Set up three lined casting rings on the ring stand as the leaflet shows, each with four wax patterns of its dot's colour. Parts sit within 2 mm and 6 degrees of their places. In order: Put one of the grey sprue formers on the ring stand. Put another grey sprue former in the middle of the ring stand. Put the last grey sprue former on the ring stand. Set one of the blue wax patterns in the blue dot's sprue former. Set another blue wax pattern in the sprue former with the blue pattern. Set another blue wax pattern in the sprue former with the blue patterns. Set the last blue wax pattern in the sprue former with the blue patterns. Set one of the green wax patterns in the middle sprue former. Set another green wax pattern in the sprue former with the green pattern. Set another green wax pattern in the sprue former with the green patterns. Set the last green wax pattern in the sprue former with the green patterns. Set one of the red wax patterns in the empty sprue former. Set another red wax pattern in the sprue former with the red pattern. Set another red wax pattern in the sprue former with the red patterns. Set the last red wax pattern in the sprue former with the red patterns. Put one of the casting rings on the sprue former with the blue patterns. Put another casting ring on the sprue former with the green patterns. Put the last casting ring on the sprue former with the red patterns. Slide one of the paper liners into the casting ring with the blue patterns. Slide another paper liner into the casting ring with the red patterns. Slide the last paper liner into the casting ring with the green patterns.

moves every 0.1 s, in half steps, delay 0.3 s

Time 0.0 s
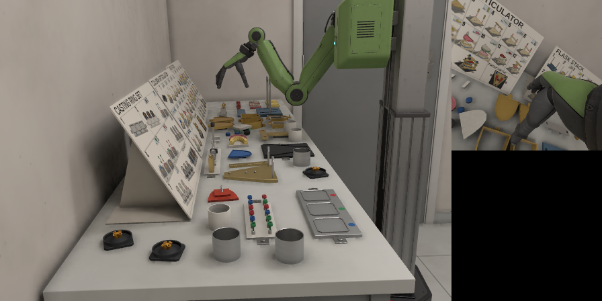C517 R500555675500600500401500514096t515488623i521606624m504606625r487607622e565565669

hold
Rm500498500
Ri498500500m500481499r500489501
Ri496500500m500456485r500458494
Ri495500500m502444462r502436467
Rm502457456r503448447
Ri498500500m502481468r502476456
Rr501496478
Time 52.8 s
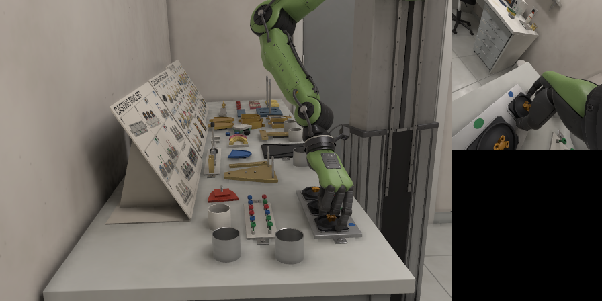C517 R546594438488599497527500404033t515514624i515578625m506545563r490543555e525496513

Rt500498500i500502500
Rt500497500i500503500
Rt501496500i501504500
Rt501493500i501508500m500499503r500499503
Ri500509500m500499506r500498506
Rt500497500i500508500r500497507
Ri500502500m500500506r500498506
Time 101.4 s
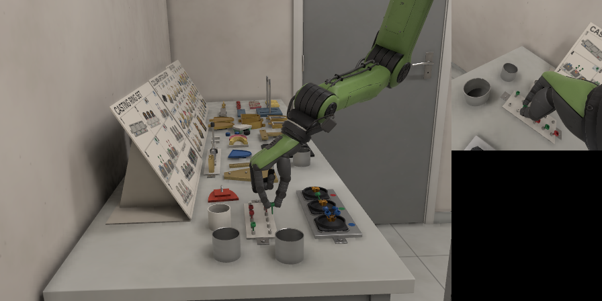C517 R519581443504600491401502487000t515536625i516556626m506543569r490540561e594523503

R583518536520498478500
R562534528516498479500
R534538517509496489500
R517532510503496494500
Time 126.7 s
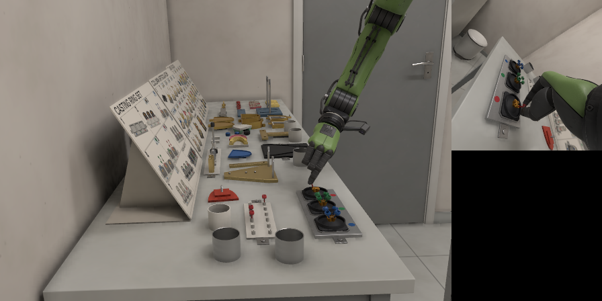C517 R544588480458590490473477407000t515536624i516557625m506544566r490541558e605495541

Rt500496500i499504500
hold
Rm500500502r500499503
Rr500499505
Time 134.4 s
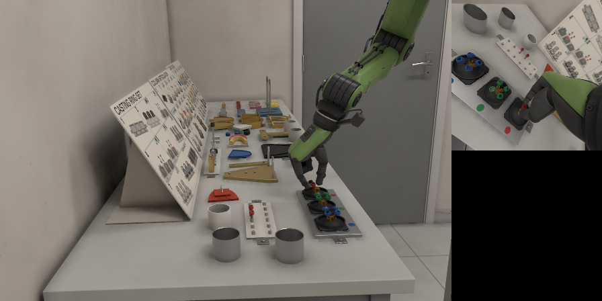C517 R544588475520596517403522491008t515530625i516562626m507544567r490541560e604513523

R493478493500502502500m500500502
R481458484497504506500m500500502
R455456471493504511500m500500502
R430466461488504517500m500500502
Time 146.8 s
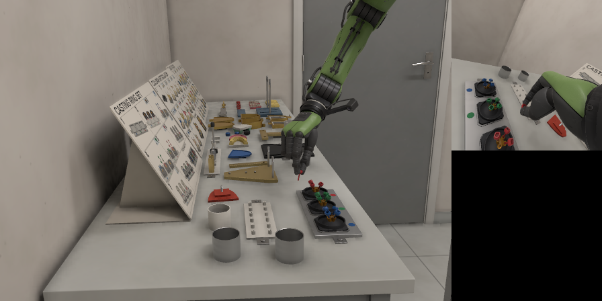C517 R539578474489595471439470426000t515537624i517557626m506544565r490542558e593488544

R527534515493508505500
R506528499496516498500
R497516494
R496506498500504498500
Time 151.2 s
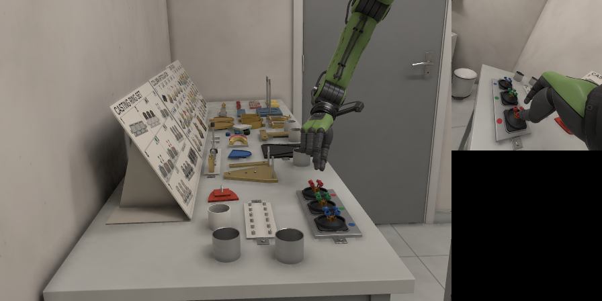C517 R549579482491592462448463423007t515531625i515563626m507543574r490540566e597486546

Rt499468501i505533501m498527543
Rt500463498i505535498m498549545
Rt501472496i508524497m501558529
Ri505512497m502537508
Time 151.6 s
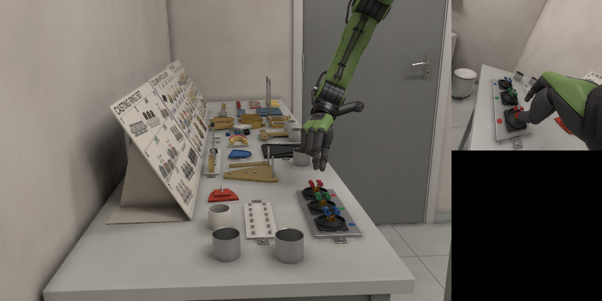C517 R549579482491592462448463423023t514521626i515575627m506544587r490540566e597486546

Rm502520500
hold
hold
hold
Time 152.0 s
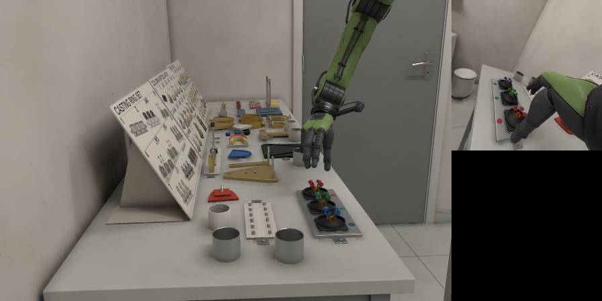C517 R549579482491592462448463423096t515488623i523604625m506603625r490540566e597486546

R490484483498494504500t500504501i501496500m500495500
R475466465495488508500t500512501i501488500m500488500
R457456446495488512500t500515501i500489500m500488500
R444454432495492514500t500513500i500493499m500488500
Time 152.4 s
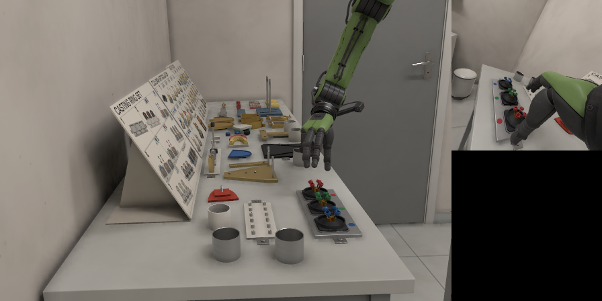C517 R548578480490592461450462422096t515488623i523603625m506606625r490540566e596486546

R437462423494502518500t500506500i500493499m500489500
R433472421494512520500t500505500i500497500m500496500r500500499
R429484421496526516500t500504500i500498500m500498500r499500500
R425496420499536512500t500504500i500499500m500499500
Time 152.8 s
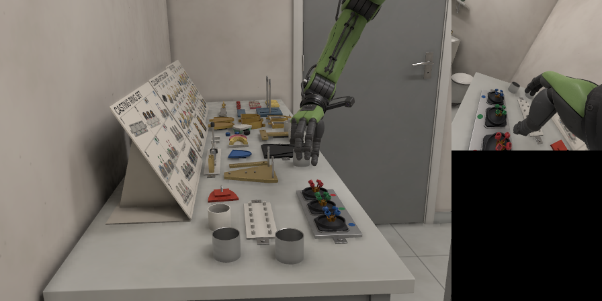C517 R537569467484589457458454421071t515504624i524591625m506590625r490540566e589487544

R424508420499542506500t500507500i500497500m500496500r500500499
R422516418502544498500t500502500i500499500m500499500r501500500
R422520416507546489500t500499500i500498500m500499500
R422524414512546481500r500500501
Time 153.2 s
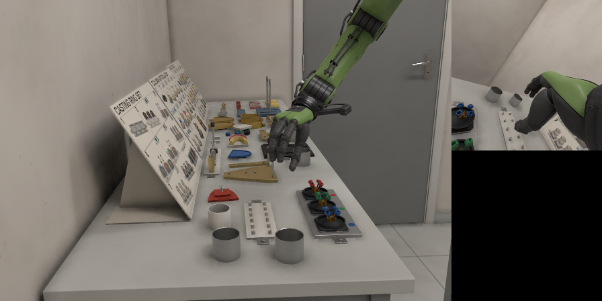C517 R521568450466586462445449434063t515509624i524587625m506587625r490540566e593504532

R422524412517542472500
R422524412520538464500
R430520417522532456500
R441518426523526454500
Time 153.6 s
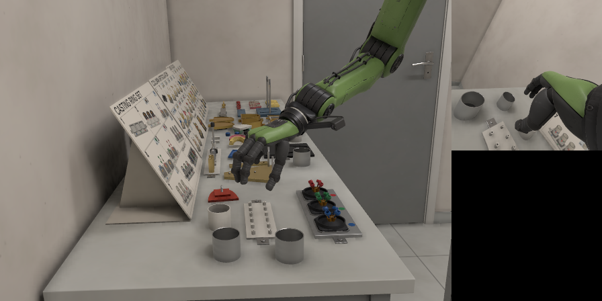C517 R504573433469593480420463453062t515508624i524586625m506586625r490540566e591522504

R463516448517516466500
R481516472510508479500
R495510493
R500502500500502498500
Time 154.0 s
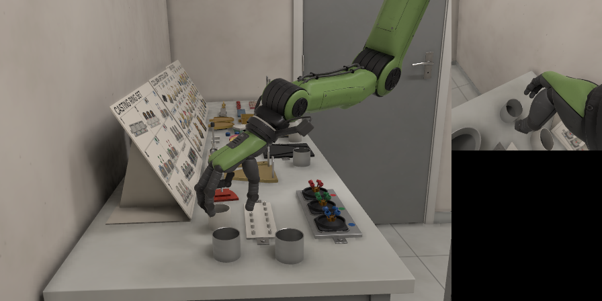C517 R494577419494600497406493465063t515508624i524585625m506586625r490540566e579525479

hold
hold
R498500500
hold
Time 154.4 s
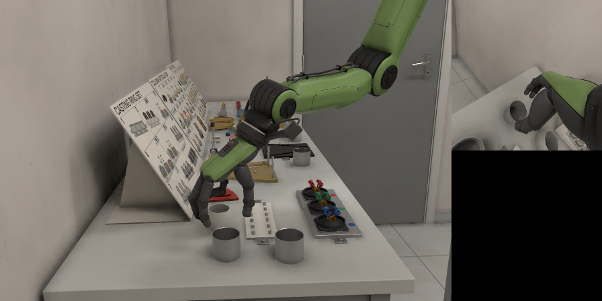C517 R493579417500600500405500468063t515508624i524585625m506586625r490540566e573524471

hold
R498500502
R498500502
hold
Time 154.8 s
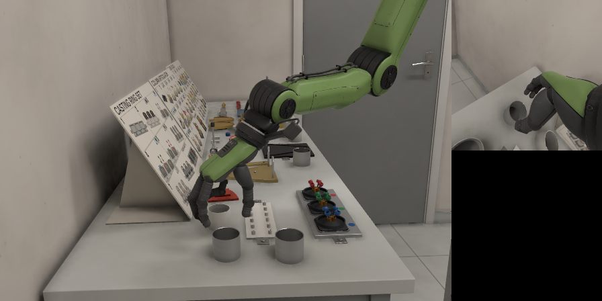C517 R492579417500600500405500468063t515508624i524585625m506586625r490540566e573524471

hold
R500524498500496500500
R500546498
R500550498500496500500
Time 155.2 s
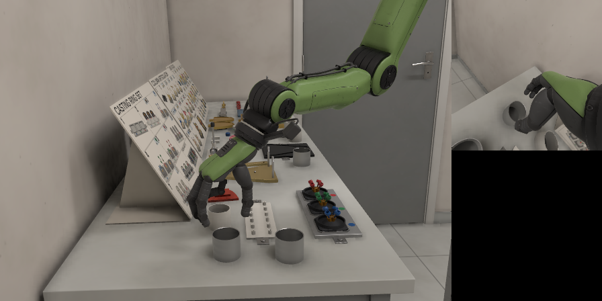C517 R492579417500600500405500468063t515508624i524585625m506586625r490540566e573524471

R498540498
R498524498
R500508500
R502500500500500500500
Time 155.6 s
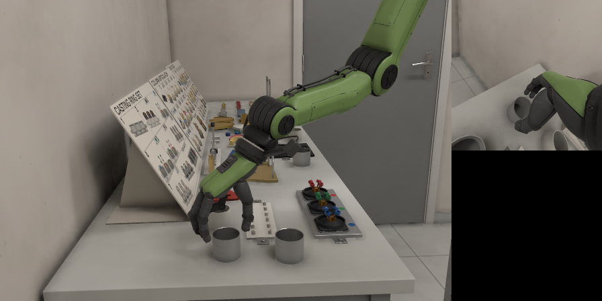C517 R492589417500600500406500465063t515508624i524585625m506586625r490540566e572523468

hold
hold
R500500500
hold
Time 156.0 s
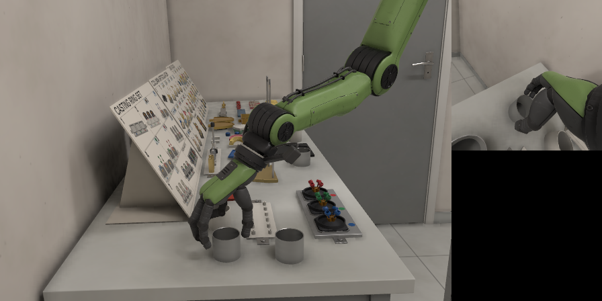C517 R492590417500600500406500465063t515508624i524585625m506586625r490540566e572523468

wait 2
Rt500506500i500495500m500495500
hold
Ri500495500m500495500
Rt500504500i500495500m500495500
Rt500504500i500495500m500495500
Ri500495500m500495500
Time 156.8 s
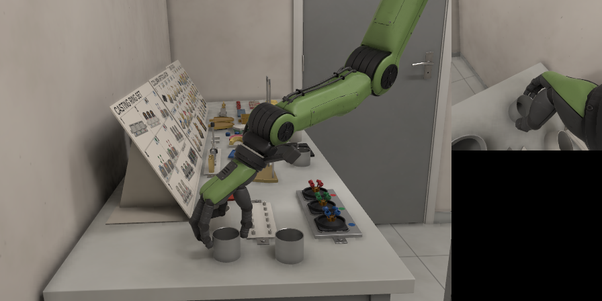C517 R492590417500600500406500465053t515513624i524581625m506581625r490540566e572523468

Rt500499500i500501500m500495500
Rt500504500i500499500m500499500
Rt500509499i500497499m500498499r500500497
Rt500511499i500496500
R502486498i500495500m500496499r500500497
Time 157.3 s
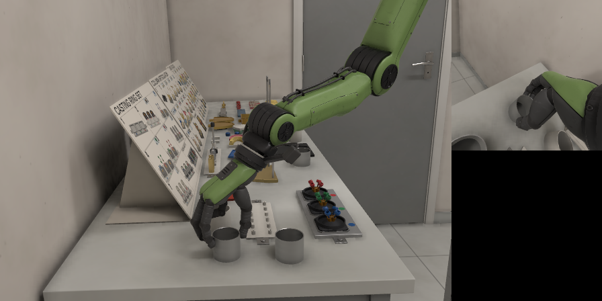C517 R492590417500600500406500465049t515513624i524578625m506576626r490540566e572523468

R500462498500502500500m500495499r500500497
R502434500500504502500i499494499r500500497
R506410503500504502500
R527412511500502504500r500501497
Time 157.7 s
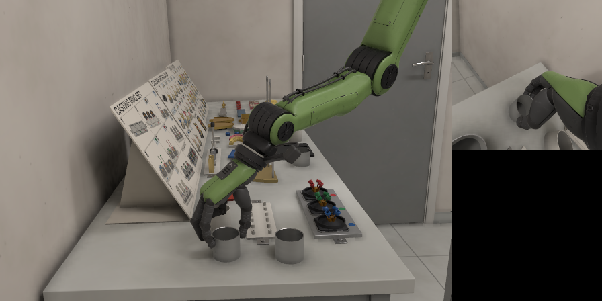C517 R492588416500600500406500465047t515516624i524577626m506577625r490540563e573523469

R562436524499494506500
R593466535501488506500
R603482540500486504500t501509499r500501498
R605492541500488502500
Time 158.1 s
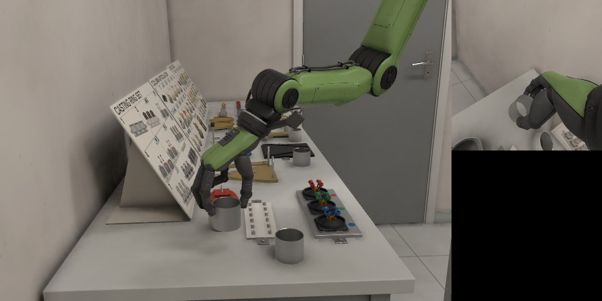C517 R496571418497600499406497467046t515515624i524577625m506577625r490541559e578525477

R605500541500488500500
R605506540500488498500r500501499
R605508539500488496500
R601516536501490494500
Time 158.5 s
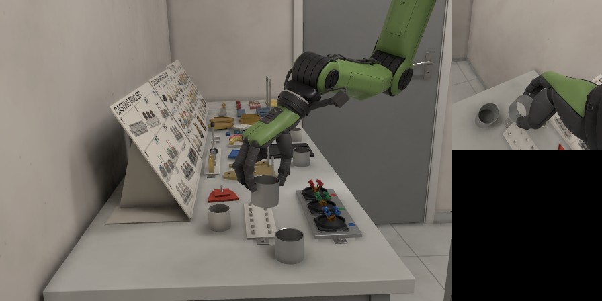C517 R517567427494600499409494458046t515515624i524577625m506577625r490542557e595527493

R593526533501492492500
R570534525501494492500
R539540512503496494500
R514534503
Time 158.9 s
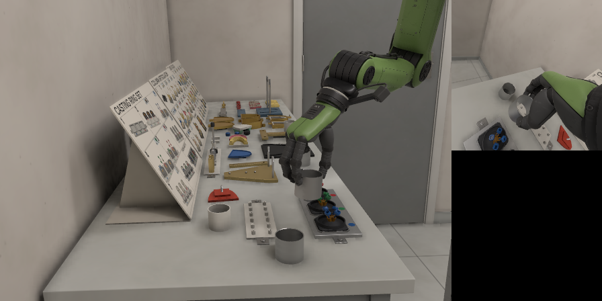C517 R538569436497600499413497451046t515515624i524577625m506577625r490543556e611523505

R502518498
R502504498
hold
R502498500500500500500
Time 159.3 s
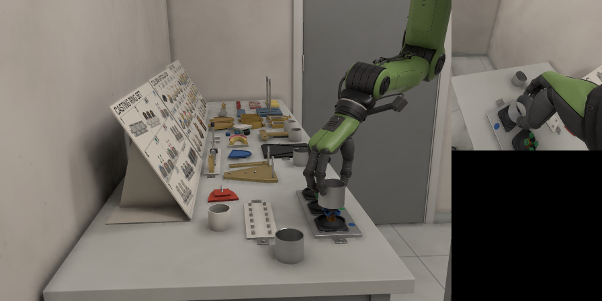C517 R546576438500600500414500449046t515515624i524577625m506577625r490543556e616522505

hold
R500502500
R498510500
R500518500502496500500
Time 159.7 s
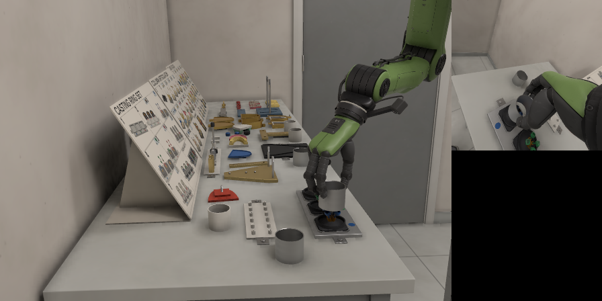C517 R546576438500600500414500449046t515515624i524577625m506577625r490543556e616522505

R500520498506490503500
R500522498508486505500
R500520498508486505500
R502518498506490503500
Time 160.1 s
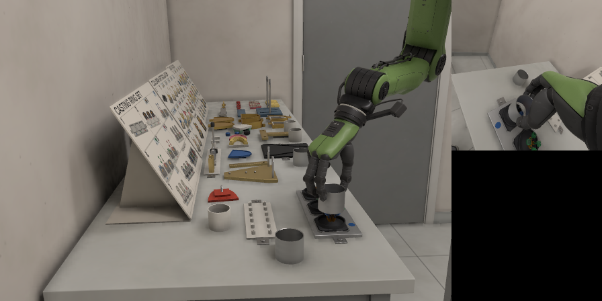C517 R546579438500600501415501447046t515515624i524577625m506577625r490543556e616523504

R502512498
R500508500
R500506500
R500504498
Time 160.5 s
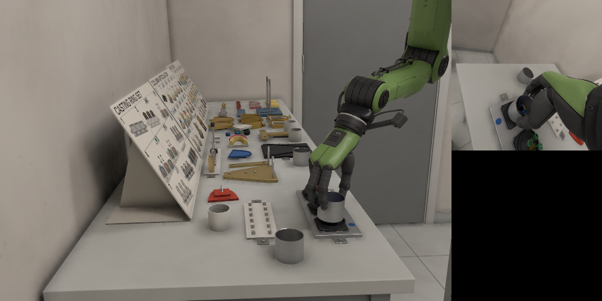C517 R546583438497600506420501440046t515515624i524577625m506577625r490543556e617524502

R502502496500498500500
R502502496500500500500
R502504500494508497500
R498504504488518495500
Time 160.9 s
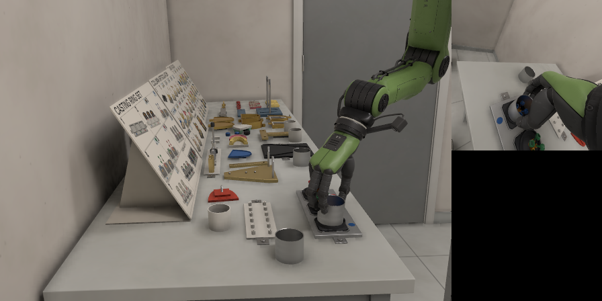C517 R546585438497600506420501440046t515515624i524577625m506576625r490543556e617524502

R497506508488518495500
R497506506492514495500
R498504504
hold
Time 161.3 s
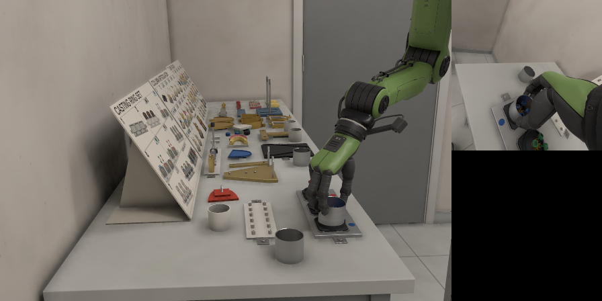C517 R546585438500600501416500446046t515515624i524577625m506576625r490543556e617523503

hold
Rt500507500i500497500m500497500
Rt500502500i500499500m500499500
Rt500499500i500501500m500501500
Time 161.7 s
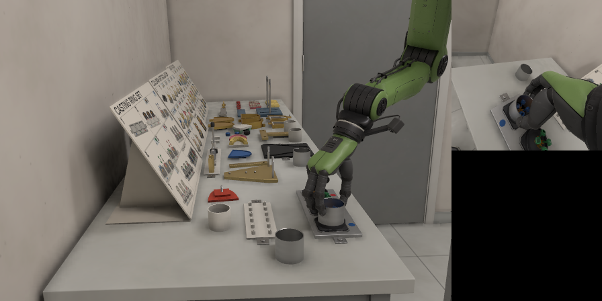C517 R546586438501600498413500450046t515515624i524577625m506576625r490543556e616523504

Rt500498500i500502500m500502500
Rt500497500i500503500m500504500
Rt500496500i500504500m500505500
Rt500494500i500506500m500507500r500498504
Rt500496500i500505500r500499505
Rr500499505
Rr500499506
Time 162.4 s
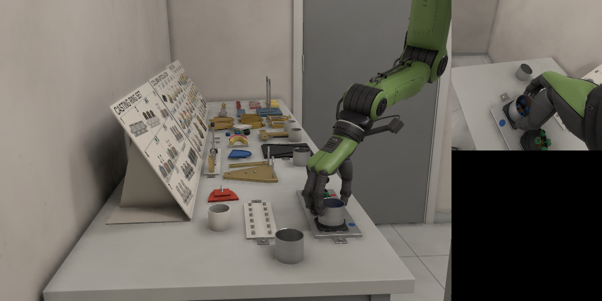C517 R546586439501600499413500450055t515511625i524581625m506581625r490543556e616523504

R500496500
R500476500498500502500
R501456510497498506500
R502458544497494514500r500500501
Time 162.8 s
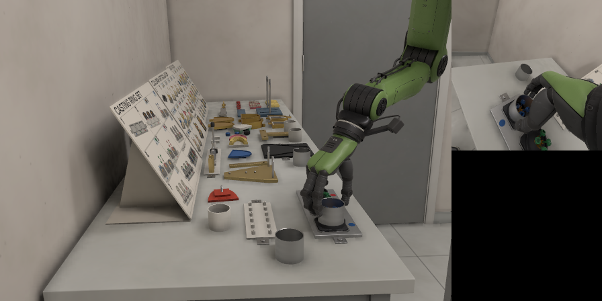C517 R546586439501600499413500450062t515508625i524585625m506585625r490541563e616523504

R502472583496488518500
R502490603499484514500
R501504609501480508500
R501512609504478502500
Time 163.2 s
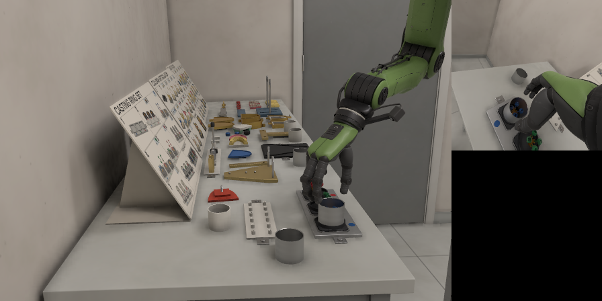C517 R545579444495600496415494447062t515508625i524585625m506585625r490540566e615516518

R502512607504476496500
R502510607503476492500
R502512607501474488500
R501510609495472485500
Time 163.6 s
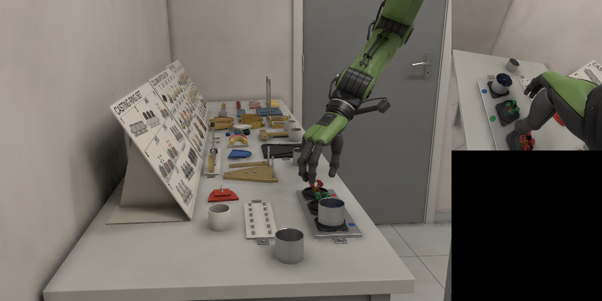C517 R546579468490599496425490435062t515508625i524585625m506585625r490540566e602495541

R503506611490472483500
R503502613485478484500
R505498611485484486500
R507492609489490489500
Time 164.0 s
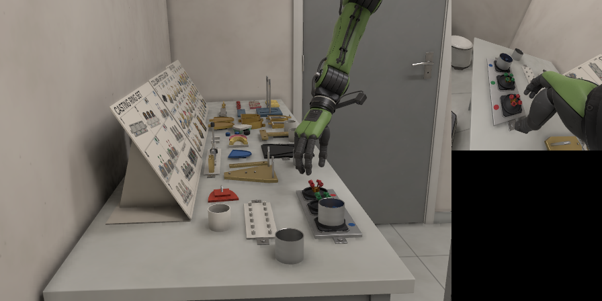C517 R546581491500600493438495421062t515508625i524585625m506585625r490540566e585475549

R507486609495492491500
R505484607499496492500
R506482605503498492500
R502482601506500497500
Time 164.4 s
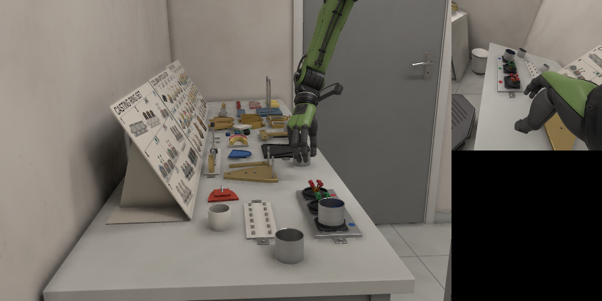C517 R548581515511598485447493416062t515508625i524585625m506585625r490540566e581470550

R499486590508502499500
R504502563510506503500
R507518533509508507500
R505518511508506505500
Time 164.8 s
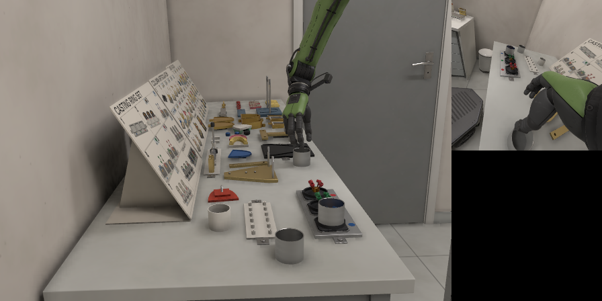C517 R548577537515598487448497415062t515508625i524585625m506585625r490540566e581468550

R502508502
hold
hold
R498510500498512498500
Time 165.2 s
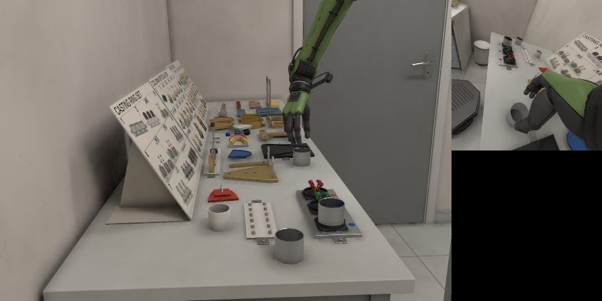C517 R549579544512599492444500417062t515508625i524585625m506585625r490540566e584470550

R498520500498526496500
R498528500496536496500
R500534500498538496500
R500538498502528500500
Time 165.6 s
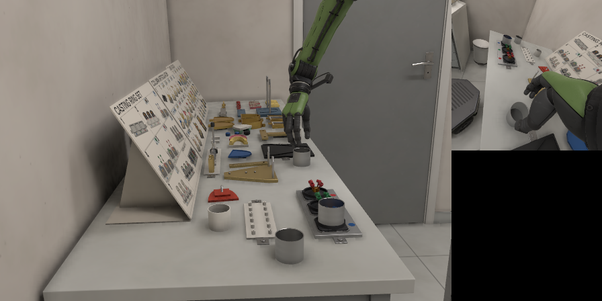C517 R549581544512599491439501421062t515508625i524585625m506585625r490540566e585472550

R500536498505516507500
R500522498503506506500
hold
hold
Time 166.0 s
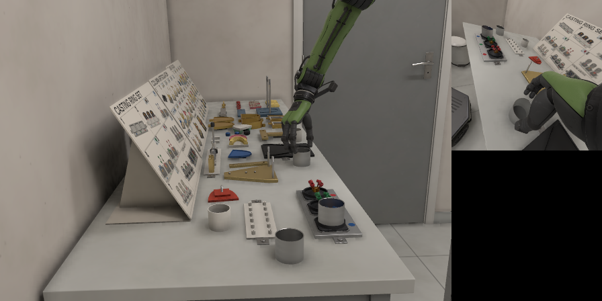C517 R549587544512599488423501436062t515508625i524585625m506585625r490540566e590477549

R500500500
Rt500503500i500496500m500496500
Rt500504500i500495500m500495500
Rt500504500m500495500
Rt500504500i500495500m500495500
Rt500504500i500495500m500495500
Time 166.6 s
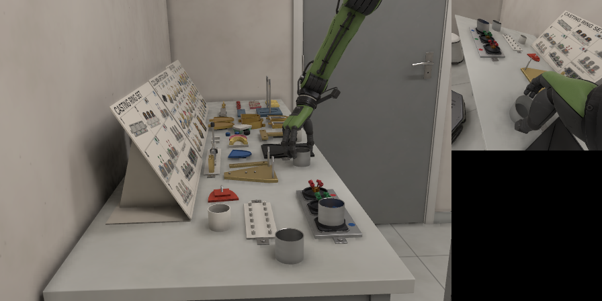C517 R549590544509599489422500438060t515509625i524583625m506584625r490540566e592480548

Rt500504500i500495500m500495500
Rt500504500i500495500m500495500
Rt500501500i500499500m500499500
Rt500506499i499498499m500498499r500500499
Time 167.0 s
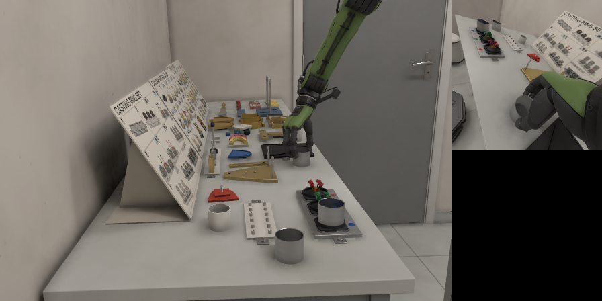C517 R549590544509599489422500438049t515513625i524577626m506577625r490540566e592480548

Rt500510499i499497499m500497499r500500497
R500496500t500509499
R498476502495494493500t500509499i500495500m500495499r500500497
R496450502489490487500r500500497
R492428497482484480500
R487414487474480479500t501509499r500500497
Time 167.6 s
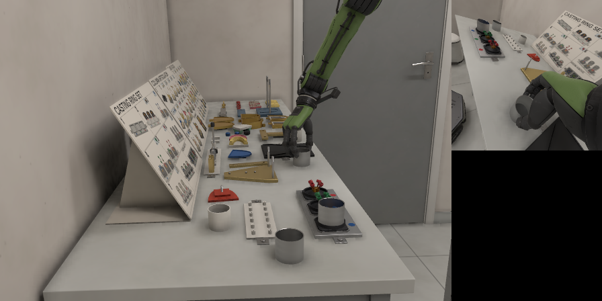C517 R549589544509599489422500438047t515515624i524576625m506576625r490540563e591478549

R478420462470478483500
R468436435469478491500i499495499r500501497
R464452412476478496500
R465466404484476500500
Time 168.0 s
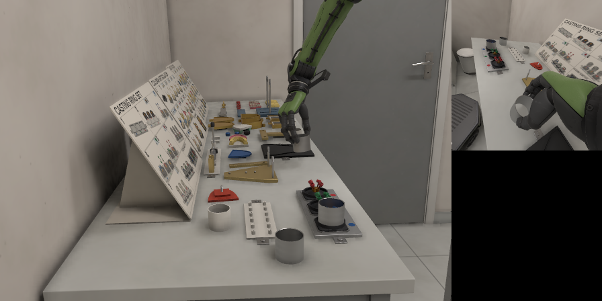C517 R547574542524594476430500428046t515515624i524576626m506576625r490540560e580469549

R468484398494478503500r500501498
R474498395501480508500
R481508392509482511500
R487514392517484516500
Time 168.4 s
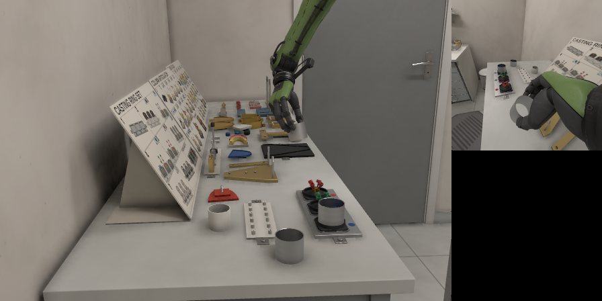C517 R540564523532589467444490418046t515514624i524576625m506576625r490541558e570465547

R495516391522486520500
R501510388524490524500
R507500388523496528500
R515486391521504530500
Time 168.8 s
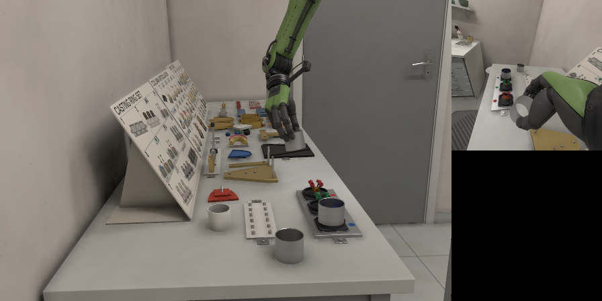C517 R536567500527594479456493411046t515514624i524576625m506576625r490542556e561460543

R522472398513520529500
R525464408503534526500
R525468426494548518500
R524482444489558507500
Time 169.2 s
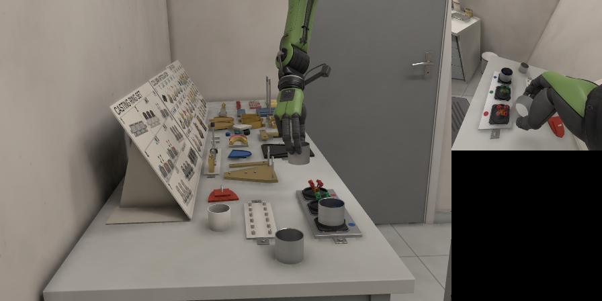C517 R537566477507600496457500410046t515514624i524576625m506576625r490542556e561461543

R520506462486562499500
R515530471487562491500
R514552477491558485500
R514564481494550481500
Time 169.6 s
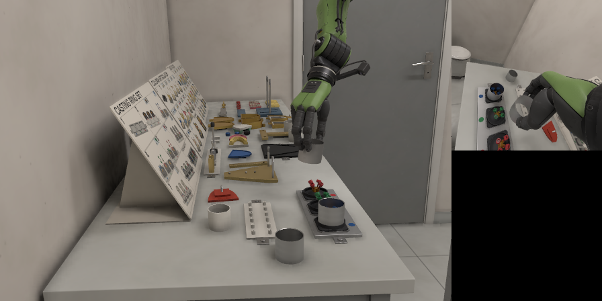C517 R542561463495600492427491432046t515514624i524576625m506576625r490542556e586484545

R511560489497534486500
R505546494499518490500
R502526498
hold
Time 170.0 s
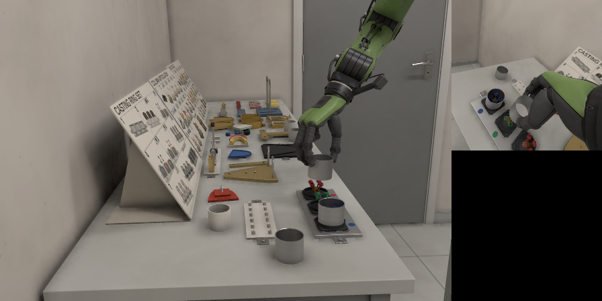C517 R545572458502599486406497466046t515514624i524576625m506576625r490542556e607505532

hold
R500498500
R500500500
R498508498504496502500
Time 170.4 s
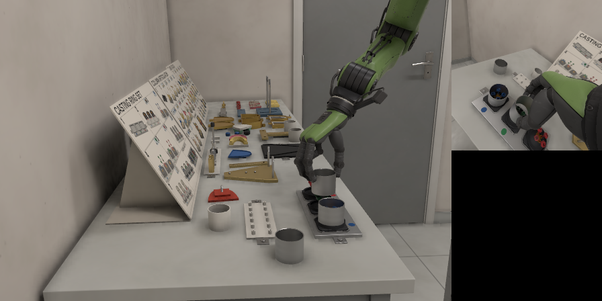C517 R546577458504599486404500471046t515514624i524576625m506576625r490542556e609507530

R498516498510490503500
R498520496512488503500
R500522496510488503500
R502520496508490503500
